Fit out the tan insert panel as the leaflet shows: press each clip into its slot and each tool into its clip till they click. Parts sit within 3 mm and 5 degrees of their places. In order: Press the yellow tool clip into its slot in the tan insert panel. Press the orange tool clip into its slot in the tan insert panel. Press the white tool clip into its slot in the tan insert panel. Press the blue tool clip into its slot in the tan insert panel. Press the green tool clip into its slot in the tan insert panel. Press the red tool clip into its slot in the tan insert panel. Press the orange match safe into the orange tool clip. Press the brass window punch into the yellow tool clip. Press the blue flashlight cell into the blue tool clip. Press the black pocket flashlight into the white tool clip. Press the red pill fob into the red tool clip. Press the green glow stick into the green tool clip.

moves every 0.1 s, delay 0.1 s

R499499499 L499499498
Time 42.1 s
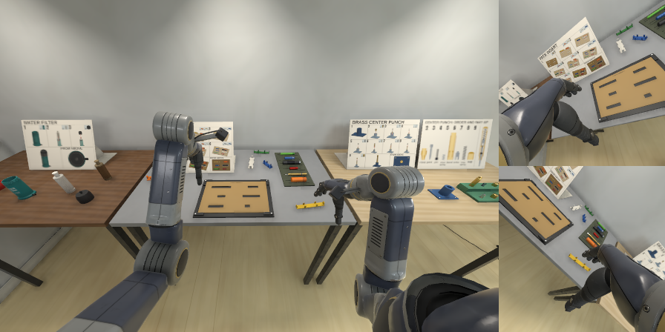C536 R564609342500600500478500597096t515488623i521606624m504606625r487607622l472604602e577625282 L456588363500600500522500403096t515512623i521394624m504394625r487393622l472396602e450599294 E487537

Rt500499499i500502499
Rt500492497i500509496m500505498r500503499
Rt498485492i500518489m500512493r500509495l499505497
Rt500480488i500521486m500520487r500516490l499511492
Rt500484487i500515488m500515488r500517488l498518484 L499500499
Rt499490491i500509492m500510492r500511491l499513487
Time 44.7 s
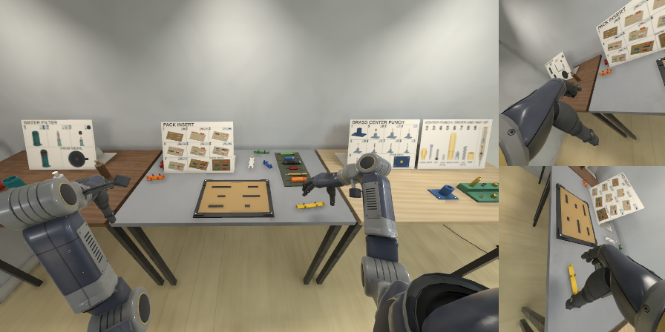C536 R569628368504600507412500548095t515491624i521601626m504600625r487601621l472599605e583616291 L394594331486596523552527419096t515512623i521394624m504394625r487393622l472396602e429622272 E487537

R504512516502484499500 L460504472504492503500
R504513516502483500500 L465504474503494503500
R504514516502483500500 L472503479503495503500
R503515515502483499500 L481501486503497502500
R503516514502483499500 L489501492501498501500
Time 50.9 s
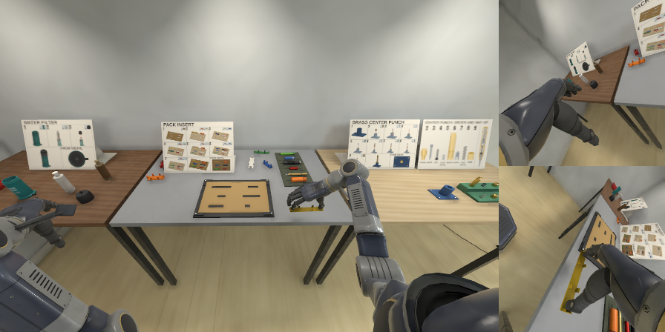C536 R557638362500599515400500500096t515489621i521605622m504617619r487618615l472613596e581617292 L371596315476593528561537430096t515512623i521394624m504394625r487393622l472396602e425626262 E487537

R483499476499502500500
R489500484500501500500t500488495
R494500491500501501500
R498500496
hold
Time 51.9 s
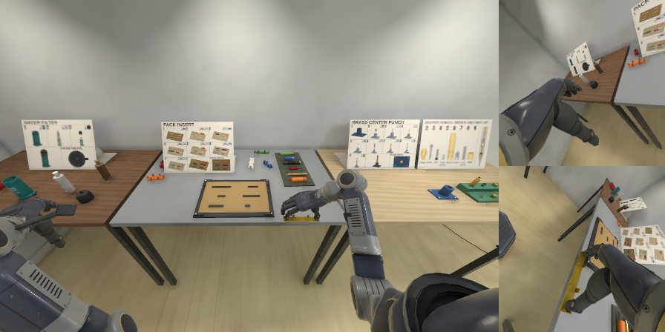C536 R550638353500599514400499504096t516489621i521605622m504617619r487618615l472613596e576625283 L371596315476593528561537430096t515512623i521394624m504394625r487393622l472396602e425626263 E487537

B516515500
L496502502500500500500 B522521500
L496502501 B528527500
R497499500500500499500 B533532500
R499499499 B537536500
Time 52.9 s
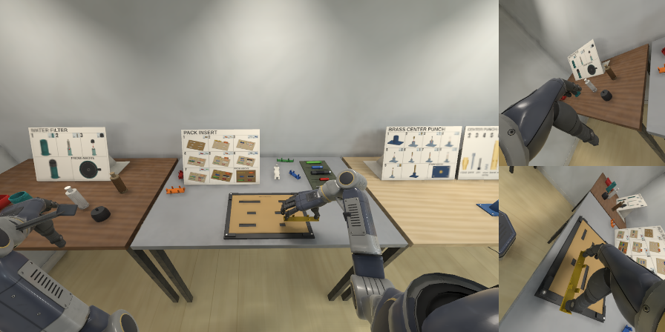C536 R550638353500599514400499504096t516489621i521605622m504617619r487618615l472613596e579625281 L370596315475593528561537430096t515512623i521394624m504394625r487393622l472396602e428626260 E487537

B548546500
B546544500
B544542499
B542539499
B538536500
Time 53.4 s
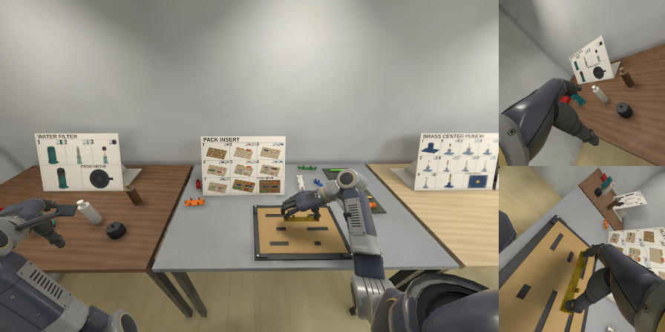C536 R550638352500599514400500504096t516489621i521605622m504617619r487618615l472614595e579625281 L371596315475593528561537430096t515512623i521394624m504394625r487393622l472396602e428626260 E487537

B532531500
B527526500
B521520500
B515515500
B508508500
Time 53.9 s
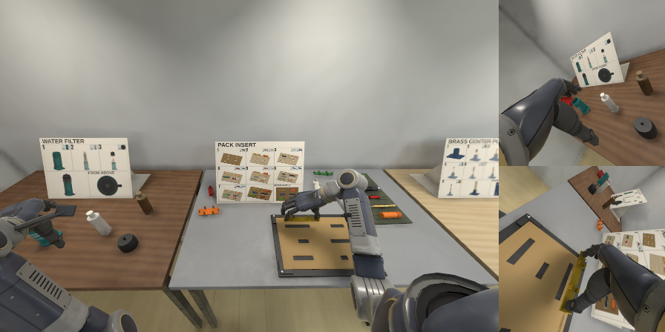C536 R551638352500599514400500504096t516489621i521605622m504617619r487618615l472614595e578625282 L371596315476593528561537430096t515512623i521394624m504394625r487393622l472396602e427626261 E487537

hold
hold
hold
hold
hold
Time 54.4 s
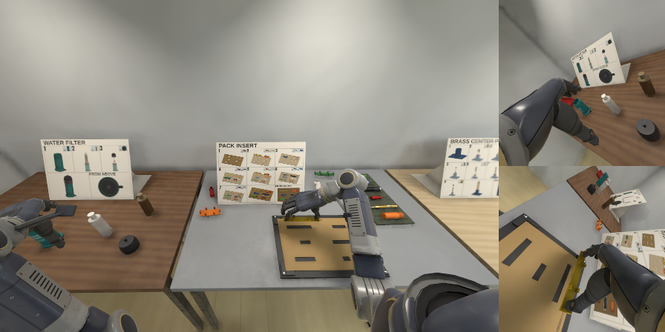C536 R550638353500599514400499504096t516489621i521605622m504617619r487618615l472614595e575625283 L370595315475593528561538430096t515512623i521394624m504394625r487393622l472396602e425626263 E487537

hold
hold
hold
R502504499
R502510500
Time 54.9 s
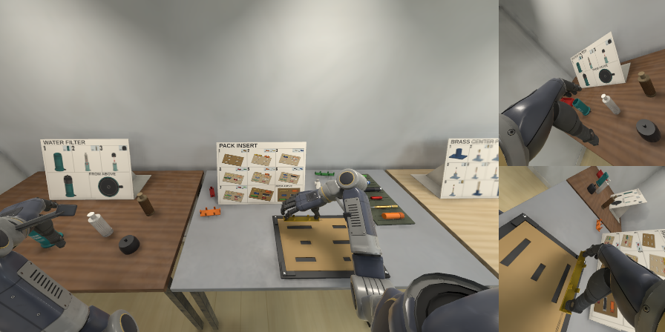C536 R550638353500599514400500504096t516489621i521605622m504617619r487618615l472614595e576625283 L371596315475593528561537430096t515512623i521394624m504394625r487393622l472396602e425626263 E487537

R503514500
R504515500500499500500
R503511500
R501505499
R500501499
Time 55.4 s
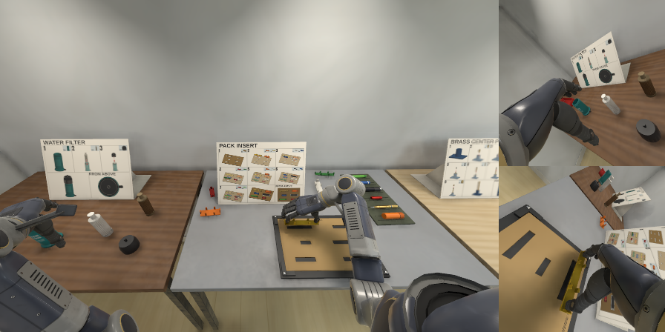C536 R552645353500599514400499503096t516489621i521605622m504617619r487618615l472614595e575626281 L371596315475593528561537430096t515512623i521394624m504394625r487393622l472396602e425626262 E487537

hold
L500500499
hold
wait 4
R500504498503500500500
R499509497506501499500
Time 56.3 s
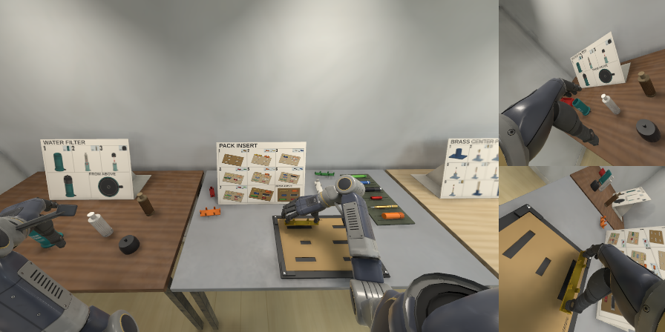C536 R552646353500599515400500503096t516489621i521605622m504617619r487618615l472614595e575627281 L371596315475593528561537430096t515512623i521394624m504394625r487393622l472396602e425627262 E487537

R499511497506501499500
R500512498504500500500
R500509499
R500505499
R500502500
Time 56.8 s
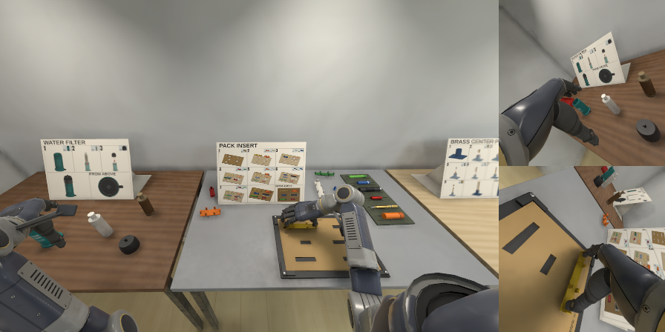C536 R552651353500598522400500503096t516489621i521605622m504617619r487618615l472614595e572630275 L371596315475593528561537430096t515512623i521394624m504394625r487393622l472396602e425627263 E487537

R500502499
hold
hold
hold
R500502499
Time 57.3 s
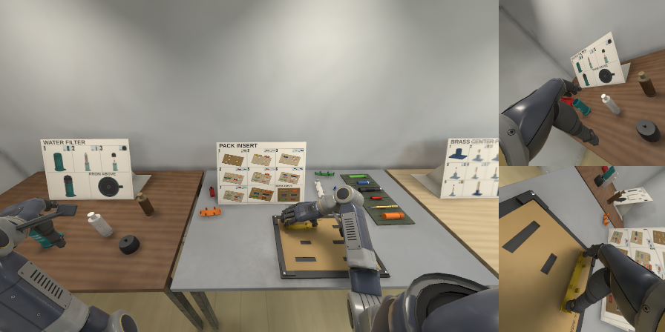C536 R552652353501598522400500503096t515489621i520605622m504617619r487618615l472614595e572630275 L371596315475593528561537430096t515512623i521394624m504394625r487393622l472396602e425627262 E487537

R500504499
R500504499
R500504499
hold
hold
R500500499
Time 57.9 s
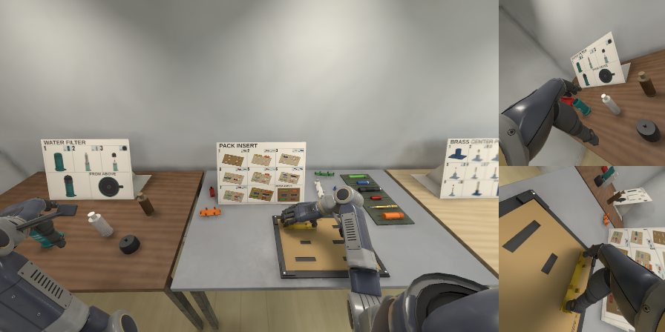C536 R552653353500598522400499503096t514489621i520605622m504617619r487618615l472614595e572630275 L371596315475593528561537430096t515512623i521394624m504394625r487393622l472396602e425627263 E487537

R500496499
hold
hold
R500497498
hold
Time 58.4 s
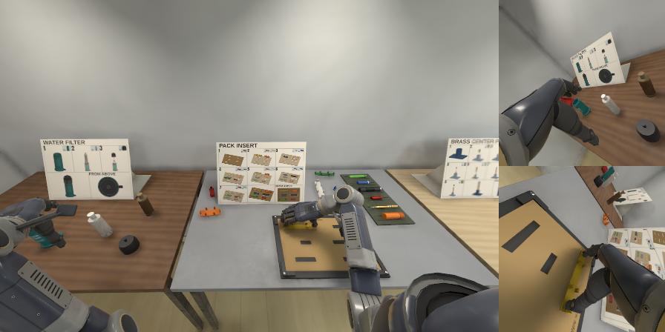C536 R552652353500598522400499503096t515489621i521605622m504617619r487618615l472614595e572630275 L371596315475593528561537430096t515512623i521394624m504394625r487393622l472396602e425627262 E487537

hold
hold
R500501499t500494498i501507498m500494503r500490506l500492506
R500502499t500501501i500503500m500491504
Rt500510502i500498501m500490504
R500498499t500512502i500497501m500493502
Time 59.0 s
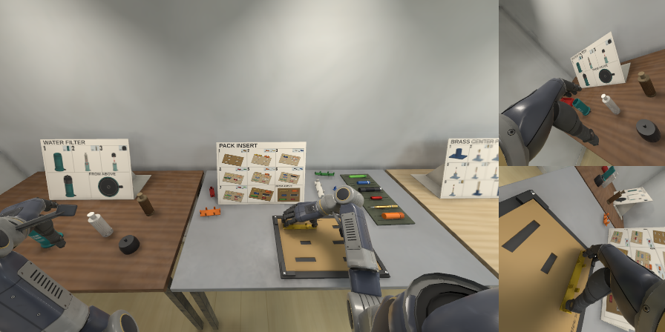C536 R552652353500598522400500503096t515490622i521606622m504610622r487610620l472606601e572630275 L371596315475593528561537430096t515512623i521394624m504394625r487393622l472396602e425627262 E487537

Rt500513502i500494502m500494502r500497501l500499501
Rt501513503i500491504m500491503r500495501l500497502
Rt501513503i500489504m500490502r500494501l500496502
Rt501513503i500491503r500496500
Rt501511502i500493502
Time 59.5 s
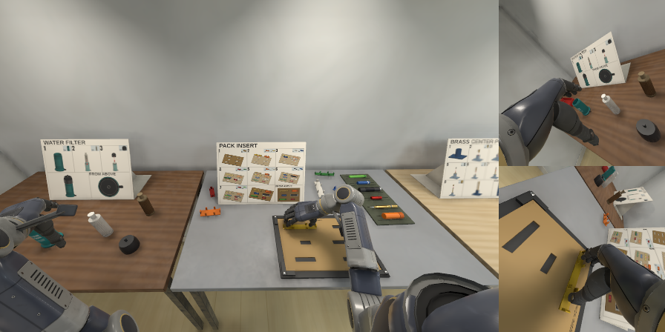C536 R552652353501598522400500503078t514504626i520597626m504597626r487603622l472601604e572630276 L371596315475593528561537430096t515512623i521394624m504394625r487393622l472396602e425627263 E487537

Rt501514501i500492501m500498500
R500500500t501509501i500494501m500499500
Rt502508500i500494500m500494499r500496500l500498501
Rt501507500i500495500m500494500r500489500l500492504
hold
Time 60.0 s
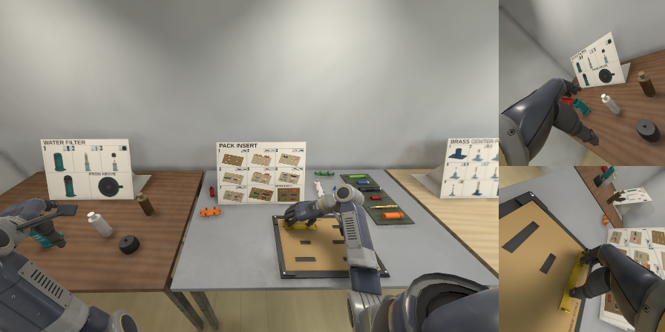C536 R552651353501598522400500504066t515511627i520590627m504592625r488600622l472599605e572630276 L371596315475593528561537430096t515512623i521394624m504394625r487393622l472396602e425627263 E487537

Rt501508499i500495500m500498500r500493500l500493503
R500499499t501507499l500497501
R499491499t500499500i501502500m500504500r500503501l500503499
R497482500t499483499i501513499m500513501r500511501l500510496
R489475501t499474497i501516498m500517500r500515500l500511495
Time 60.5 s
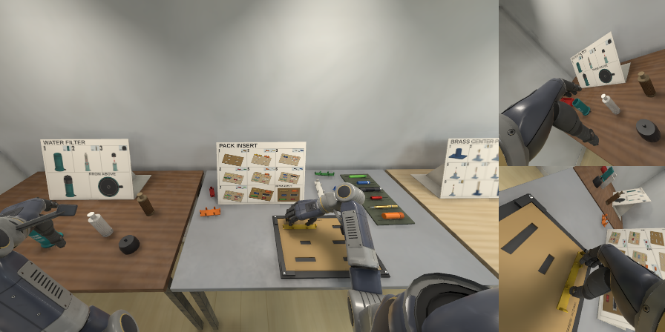C536 R551648353501598522400500503062t516513627i521588627m504591625r487593622l472594607e572630276 L371596315475593528561537430096t515512623i521394624m504394625r487393622l472396602e425627262 E487537

R478474503499499500500t500479496i500514497l500508496
R466480506r500506499l500505497
R456489508499499500500
R452495509499499500500
R452498509499498500500
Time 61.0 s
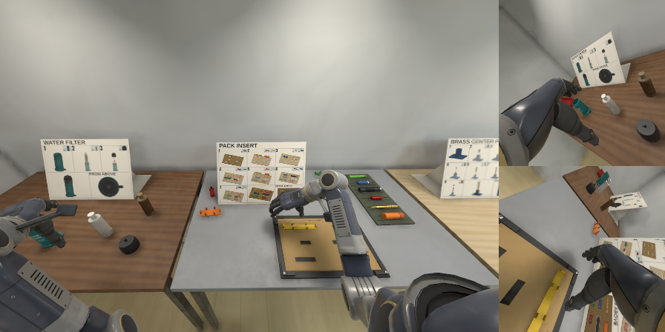C536 R534639357501598520400500502096t515488623i521605624m504606625r487607622l473602603e571626284 L371596315475593528561537430096t515512623i521394624m504394625r487393622l472396602e425627262 E487537

R452500509
R452500509500499501500
R452499509500499501500
R452499509499499501500
R452500509499499501500
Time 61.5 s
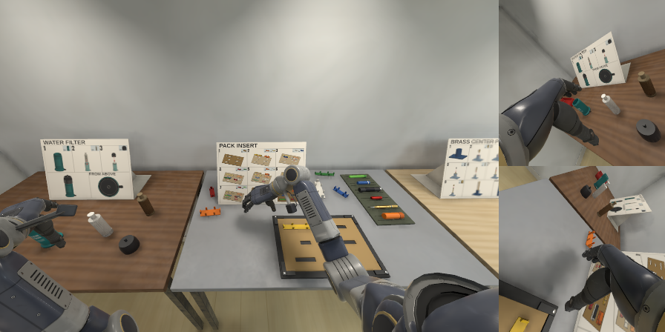C536 R507639362500598518400500499096t515488623i521605624m504606625r487607622l473602603e564623294 L371596315475593528561537430096t515512623i521394624m504394625r487393622l472396602e425627262 E487537

R452499509500499500500
R452499509500498500500e480484521
R452499509e478482521
R453499509499499501500
R453500509
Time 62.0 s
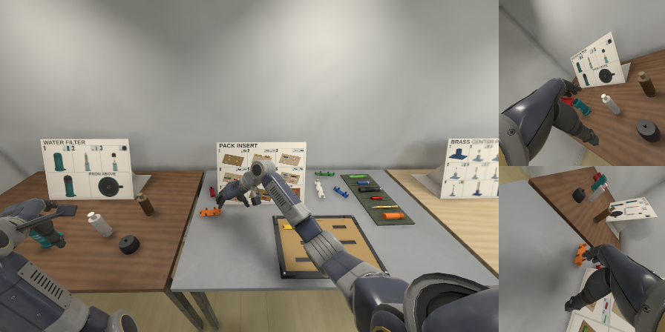C536 R479639367500599516400500497096t515488623i521605624m504606625r487607622l473602603e552615306 L371596315475593528561537430096t515512623i521394624m504394625r487393622l472396602e426627262 E487537

R452501509500499501500
R455504509500499501500
R465507507500499501500
R477510504500499501500
R490509502
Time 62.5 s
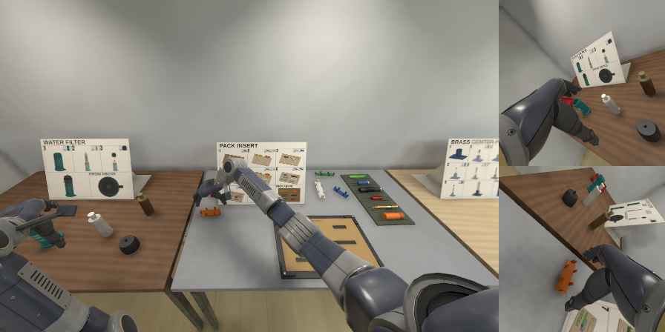C536 R456642372499599514400500495096t515488623i521606624m504606625r487607622l473603603e535604313 L371596315475593528561537430096t515512623i521394624m504394625r487393622l472396602e426627262 E487537

R498507501
hold
hold
hold
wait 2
R502499499
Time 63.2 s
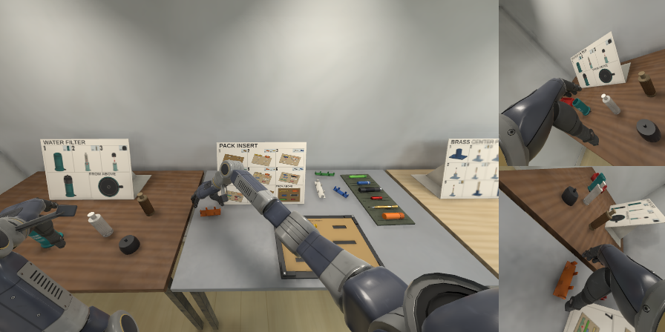C536 R454644372499599514400499495096t515488623i521606624m504606625r487607622l473603603e532603313 L371596315475593528561537430096t515512623i521394624m504394625r487393622l472396602e426627262 E487537

R503499499
hold
hold
R501501499
R502509500
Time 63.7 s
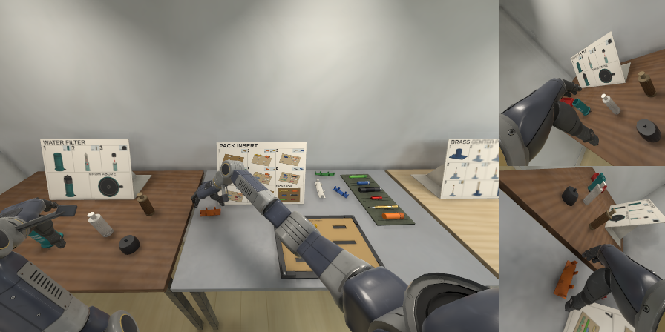C536 R455644372498599514400499495096t515488623i521606624m504606625r487607622l473603603e532603313 L371596315475593528561537430096t515512623i521394624m504394625r487393622l472396602e426627262 E487537

R503517500
R502519499500499500500
R501516499
R501511499500500500500
R501506498
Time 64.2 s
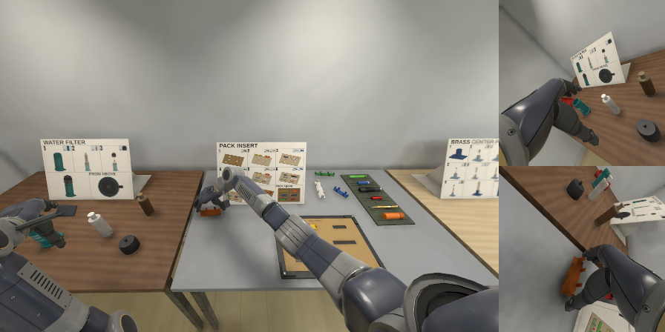C536 R455653373499599514400500494096t515488623i521605624m504606625r487607622l472603603e531605312 L371596315475593528561537430096t515512623i521394624m504394625r487393622l472396602e426627262 E487537

hold
hold
hold
Rt500509502i500497501m500496500r500496500l500496502
Rt500517501i500490501m500488500r500488500l500490505
Rt500516501i500490501m500488500r500488500l500490505
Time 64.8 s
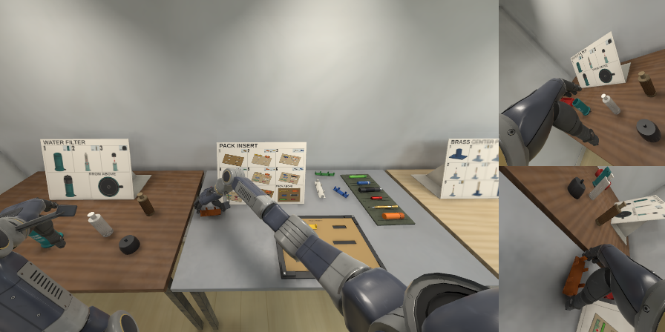C536 R455654373499599514400500494096t515492624i521604625m504604625r488604622l473600605e531605311 L371596315475593528561537430096t515512623i521394624m504394625r487393622l472396602e426627262 E487537

Rt500502500i500496501m500488500r500489500l500495502
Rt500504501i500496501m500502500r500497500l500501500
Rt500510501i500491502m500502500
Rt501520501i500489502m500501500
Rt501520501
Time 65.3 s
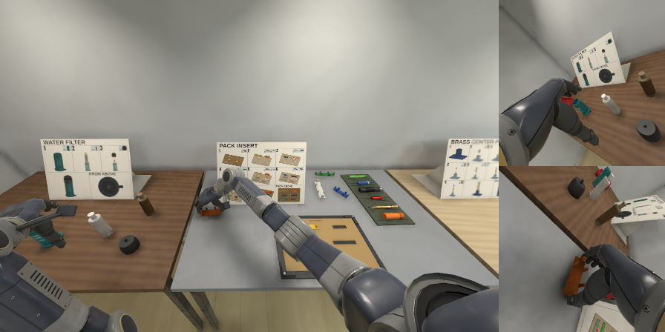C536 R455654373499599514400500494085t515498624i521600625m504596625r488593622l473594608e531605311 L371596315475593528561537430096t515512623i521394624m504394625r487393622l472396602e426627262 E487537

Rt501520501i499487502m500496500r500498500l500499500
Ri499485502
Rt502518500
hold
hold
R501490499
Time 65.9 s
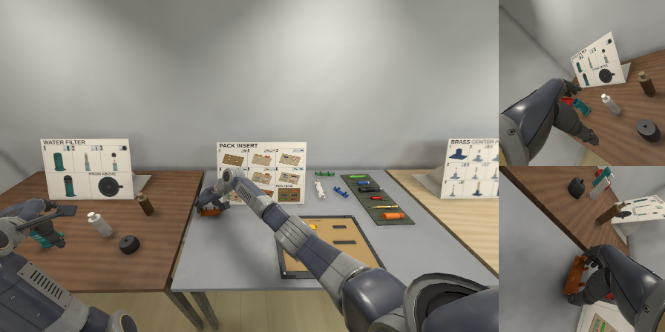C536 R455654373499599514400500494081t515500624i521601624m504592625r488591622l474589609e531605311 L371596315475593528561537430096t515512623i521394624m504394625r487393622l472396602e426627262 E487537

R502480499
R510471498
R520468496500501500500
R535474494e528508500
R547484493
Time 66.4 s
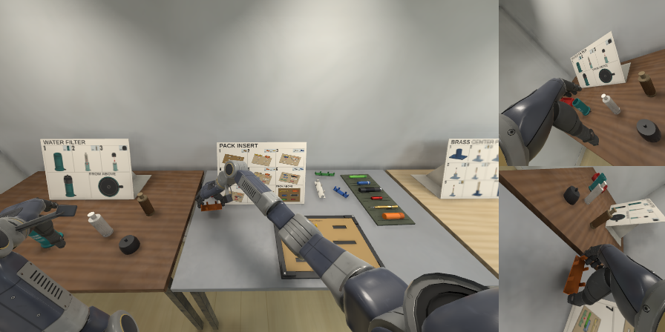C536 R459643372499599514400499495081t515500624i521601624m504592625r488591622l474589609e536605312 L371596315476593528561537430096t515512623i521394624m504394625r487393622l472396602e426627262 E487537

R553493492499501500500
R554498492
R554500491500501500500
R554500491
R554500492499501499500
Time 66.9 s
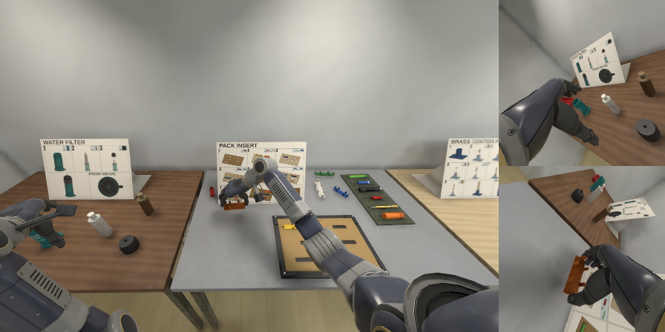C536 R487638368498599515400499497081t515500624i521601624m504592625r488591622l474589609e554615306 L371596315475593528561537430096t515512623i521394624m504394625r487393622l472396602e425626262 E487537

R554500492t503518500i498484502
R554500492
R554500492500501500500e523505485
R554500492
R554500491
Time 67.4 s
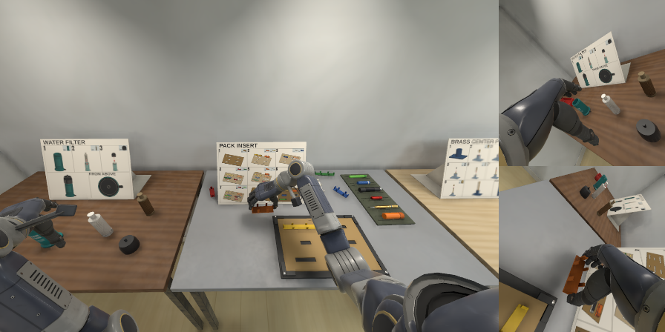C536 R517638364499599515400499498081t516500624i520601624m504591625r488591622l473589609e566620296 L371596315475593528561537430096t515512623i521394624m504394625r487393622l472396602e425627262 E487537

R554500491499501499500
R553500492
R553500492500501500500t500518500i500485502
R553500492500501500500
R553500492
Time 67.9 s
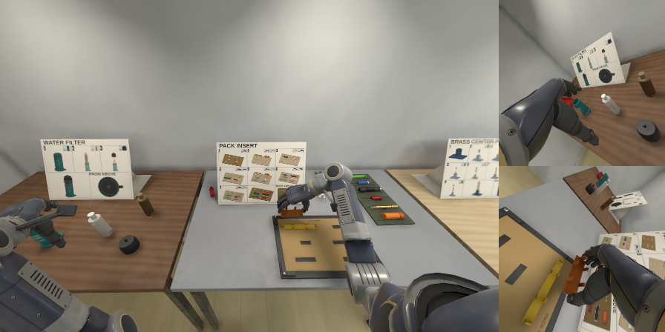C536 R546638360499599514400499500081t516500624i520601624m504591625r488591622l473590609e576622289 L371596315475593528561537430096t515512623i521394624m504394625r487393622l472396602e425627262 E487537

R553499492500501499500
R553498492e524490493
R552499492500501500500e533484490
R552502492499502500500e532482490
R550506492e522485493
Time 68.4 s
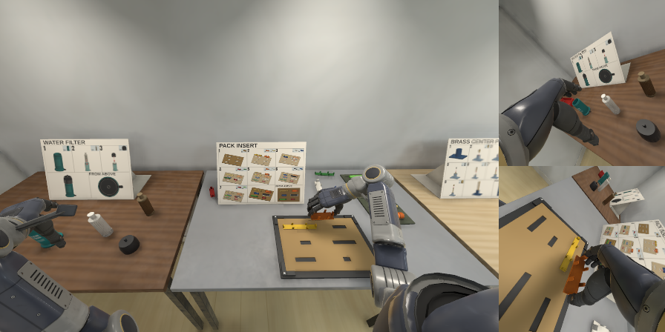C536 R576638356499599514400499502081t515500624i521601624m504592625r488591622l473590609e588617285 L371596315475593528561537430096t515512623i521394624m504394625r487393622l472396602e425627262 E487537

R538511493500501499500
R525514496
R512512498
R503508498
R499504498
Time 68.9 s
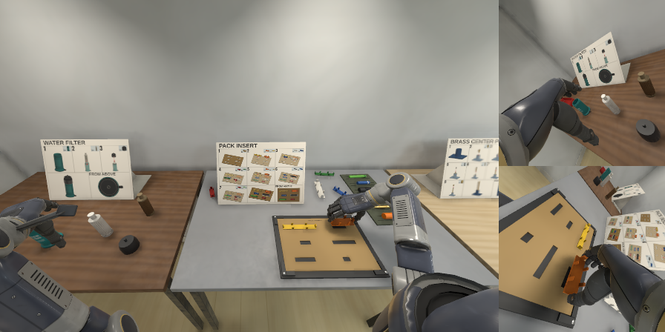C536 R595645354500599514400499503081t515500624i521601624m504592625r488591622l473590609e595613282 L371596315475593528561537430096t515512623i521394624m504394625r487393622l472396602e425627262 E487537

hold
hold
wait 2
R499499499
R498499499
hold
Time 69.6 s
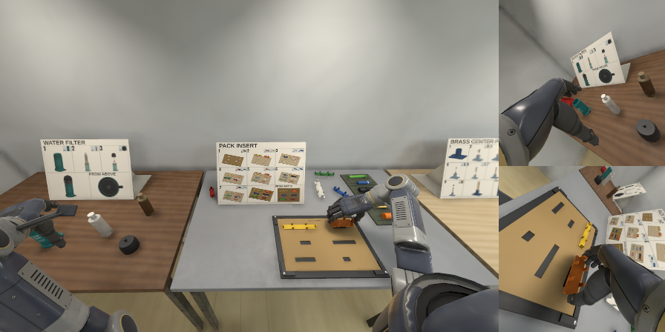C536 R594646354500599514400500503081t515500624i521601624m504592625r488591622l473590609e595613282 L371596315475593528561537430096t515512623i521394624m504394625r487393622l472396602e425627262 E487537

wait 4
Rt500518501i499484503
hold
hold
hold
R500504499502501500500
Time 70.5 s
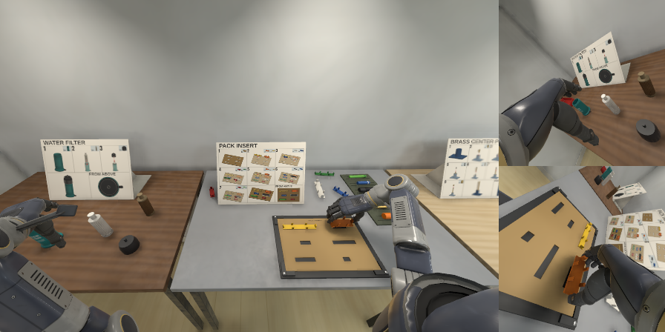C536 R594646354500599514400500503082t514500624i521601625m504592625r488591622l473591609e594613282 L371596315475593528561537430096t515512623i521394624m504394625r487393622l472396602e425627262 E487537

R502509498503502500500
R502510498503501500500
R500508499
R499506499t503518500
R499504499
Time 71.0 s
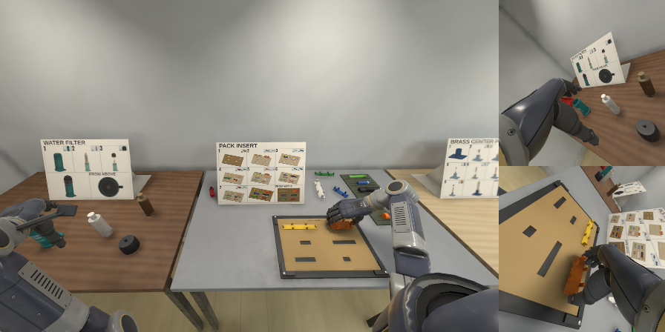C536 R595650354500598517400500505082t514500624i521601625m504592625r488591622l473591608e593616280 L371596315475593528561537430096t515512623i521394624m504394625r487393622l472396602e425627262 E487537

R499502499
R499501499
hold
R500500499
hold
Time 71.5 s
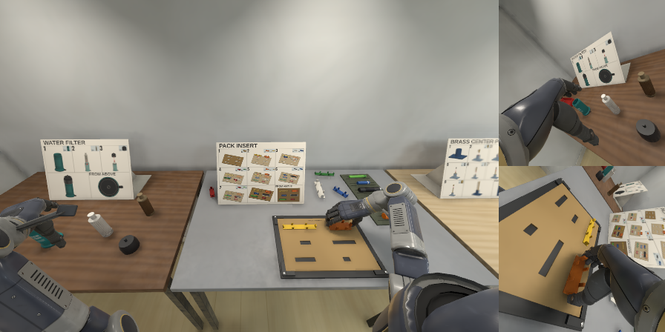C536 R595652354500599517400500505082t516500624i521601625m504591625r488591622l473591608e593616280 L371596315475593528561537430096t515512623i521394624m504394625r487393622l472396602e425627262 E487537

hold
R500502499
R499504499
R499505499t500518500i500484502
hold
